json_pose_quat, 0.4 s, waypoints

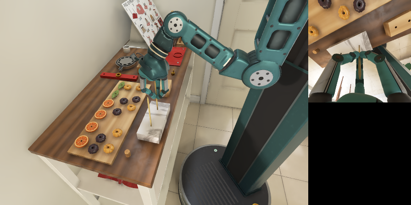R 338 -151 953, -1 -2 -100, -100 2 1, 0, tips 0 -9 152, 7 4 152, -6 4 152. Base. Camera 478 296 1356, -20 -70 -69, -94 34 -7
{"arm": {"position": [0.338, -0.151, 0.953], "rotation": [0.010, 0.700, -0.714, 0.002], "gripper": 0.000, "thumb": [0.000, -0.009, 0.152], "index": [0.007, 0.004, 0.152], "middle": [-0.006, 0.004, 0.152]}, "base": [0.000, 0.000, 0.000]}

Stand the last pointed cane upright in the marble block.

{"arm": {"position": [0.337, -0.151, 0.965], "gripper": 0.002, "thumb": [0.000, -0.010, 0.152], "index": [0.008, 0.004, 0.152], "middle": [-0.007, 0.004, 0.152]}}
